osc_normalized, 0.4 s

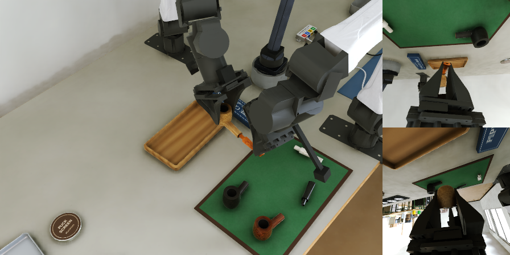R 279 41 108, 16 58 -80, -97 26 0, 36. L 309 159 104, 0 -55 -84, 95 -26 16, 13. Camera 782 394 772, -49 -44 -75, -63 78 -4

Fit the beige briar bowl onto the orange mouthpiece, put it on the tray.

[0.000, 0.000, 0.000, 0.000, 0.000, 0.000, 0.15, 0.012, -0.009, 0.005, -0.003, 0.002, -0.002, 0.78]
